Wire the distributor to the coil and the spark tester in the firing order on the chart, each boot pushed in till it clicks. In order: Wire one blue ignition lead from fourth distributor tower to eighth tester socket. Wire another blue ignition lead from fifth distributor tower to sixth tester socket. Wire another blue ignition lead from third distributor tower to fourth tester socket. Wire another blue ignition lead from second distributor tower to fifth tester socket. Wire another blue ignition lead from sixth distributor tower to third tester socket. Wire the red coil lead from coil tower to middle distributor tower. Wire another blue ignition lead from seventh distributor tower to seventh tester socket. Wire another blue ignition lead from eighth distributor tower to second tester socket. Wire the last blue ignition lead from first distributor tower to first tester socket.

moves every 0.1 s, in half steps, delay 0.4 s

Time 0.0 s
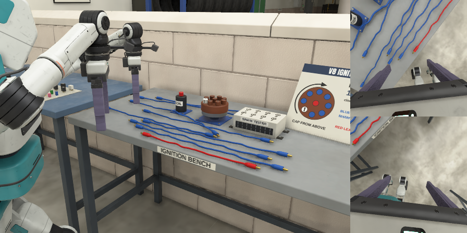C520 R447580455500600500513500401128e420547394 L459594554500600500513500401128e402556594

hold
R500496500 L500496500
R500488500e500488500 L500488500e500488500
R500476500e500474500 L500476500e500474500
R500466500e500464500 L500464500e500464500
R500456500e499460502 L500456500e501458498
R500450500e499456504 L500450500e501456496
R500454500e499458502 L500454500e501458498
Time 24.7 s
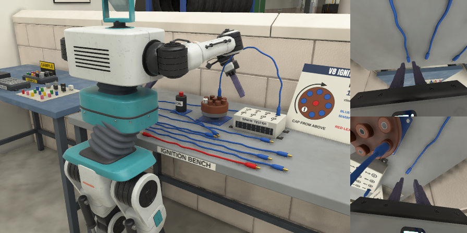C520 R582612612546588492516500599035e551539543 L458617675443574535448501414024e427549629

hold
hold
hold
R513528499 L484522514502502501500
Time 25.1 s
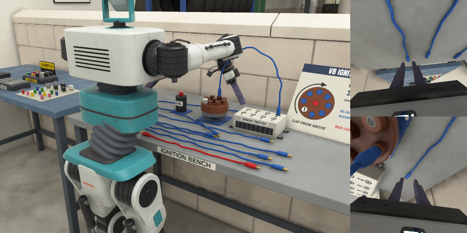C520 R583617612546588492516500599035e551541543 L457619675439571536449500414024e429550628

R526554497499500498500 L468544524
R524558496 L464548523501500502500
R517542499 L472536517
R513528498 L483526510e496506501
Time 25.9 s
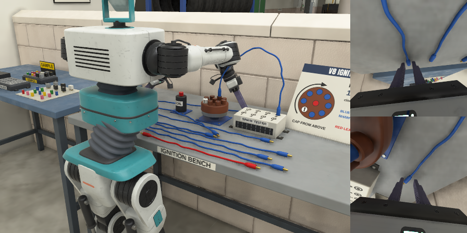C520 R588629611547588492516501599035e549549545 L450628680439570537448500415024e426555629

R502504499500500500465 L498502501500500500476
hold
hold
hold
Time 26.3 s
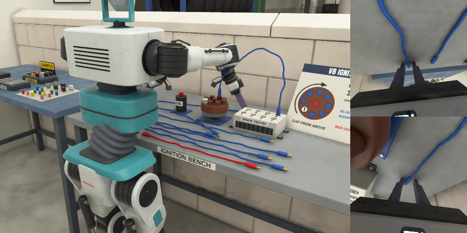C520 R589630611547588492516500599035e549549545 L449630680439570538448500415024e425555629

hold
R500504500
hold
hold
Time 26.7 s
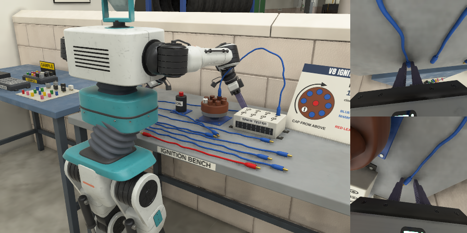C520 R589630611547588492516500599017e549549545 L449630680439570538448500415014e425555629

hold
hold
hold
R498484499502498509500 L502490501496500491500
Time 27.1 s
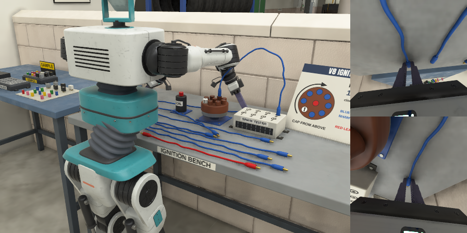C520 R589630611548588492516500599015e549549545 L449630680439570538448500415014e425555629

R496458501503498520500 L507472498493502481500
R496424499504500524500 L510446493491504474500
R493402496504502528500 L515430485492504471500
R491392495508504531500e518446482 L521424479489502466500
R493392496511510534500e509444484 L526424474488502463500
R493394496515516534500e510454488 L530426469486502461500
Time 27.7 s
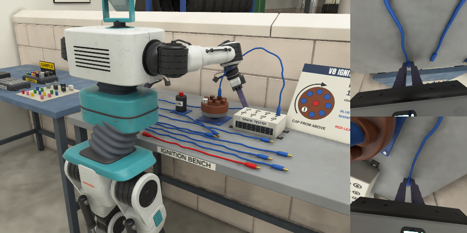C520 R588622611537593494515500599015e552545542 L450624680448578536447503416014e417549632

R491398495517520534500 L533430464487502459500
R491404493517522534500 L536434460485502458500
R492406491518526532500 L539438459483502458500
R492410491518532530500 L542440456483500458500
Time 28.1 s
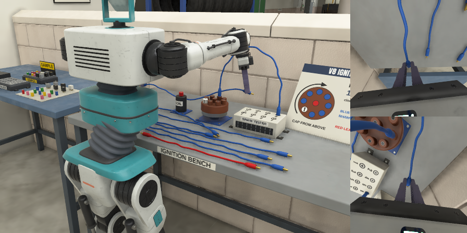C520 R587598610513599501523496597014e555534538 L455607674473592530447512416014e401540634

R494412492520534531500 L543442452483498458500e456492494
R496416491521538529500 L546444449481496459500e460494493
R497418489519540526500e530478440 L548444447478496460500
R498422487520542524500 L549446445478494460500
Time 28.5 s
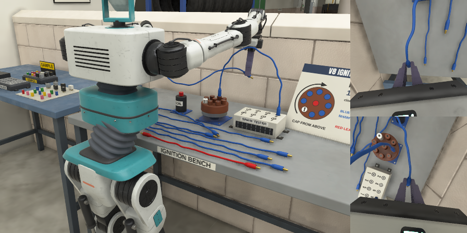C520 R585577608491599514543491590014e558527533 L464593665504598519451519415014e389538634

R500426485518546524500 L551448444478492462500
R501430484519548522500 L554450443477490464500
R503432482517550521500 L557452439476488466500
R504438478515552519500 L557456437476486468500
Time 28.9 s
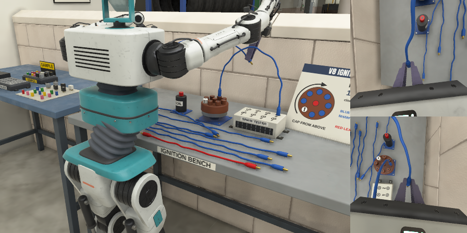C520 R584559606479592534570490571014e564522521 L474581654533594506460520410014e381537632

R505444476514554516500e516492423 L560456436477484473500
R506448473512556516500 L565462433479482477500
R507456467508558515500 L568464430482478484500e529486506
R511464462507558512500 L570472431486474492500e550474508
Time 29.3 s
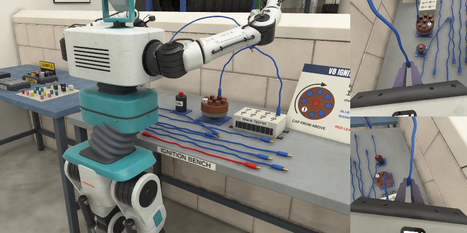C520 R585544602483583553592495538014e570522504 L486570641556583495473512404014e379539632

R511474455504558507500 L572480431490472499500e571464508
R514488446501558502500 L573490434493472504500
R515502440499558498500 L574494438492470506500
R515526432498554491500 L573502440491468508500
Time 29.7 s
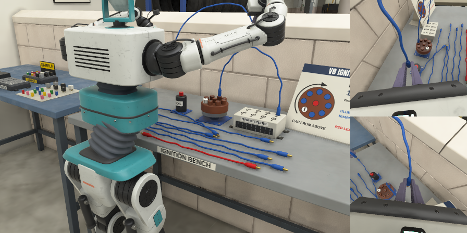C520 R586534595501577563600503495014e572520489 L501562626566575495491501400014e386537633

R515548427498548485500 L573510442491466508500
R515572432502538486500 L574520444494466507500
R516590438508530488500 L573528448494466507500
R515606448512524489500 L573536454494466507500e604482455
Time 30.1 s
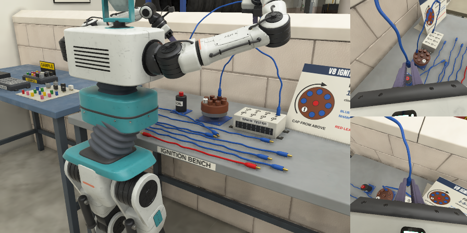C520 R589535582529576558589501454014e571520478 L517561612563578505513495401014e407529633

R512614458511518491500 L572544458494468507500e602492448
R513620468510512493500 L571556462496470505500e595502444
R515624475512506493500 L570568468502474501500
R516624486515502492500 L566572479508482494500
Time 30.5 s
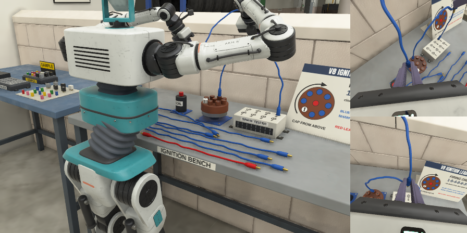C520 R593553568551569552574495433014e570531463 L534567600555582516539492408014e431523625

R516618494515500490500 L558574487513492489500
R514602502514498487500 L542566498516498486500
R513584506513498489500 L528552504519500485500
R512562508513500491500 L515534504516502488500
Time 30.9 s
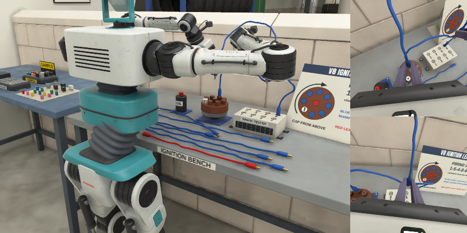C520 R596580563558560554569498428014e567541452 L549581593549583527556494417014e450526613

R509542507509500492500 L508522502511502491500
R505522504 L503512503505500495500
R501506502502500499500 L499504502502500499500
R502500501
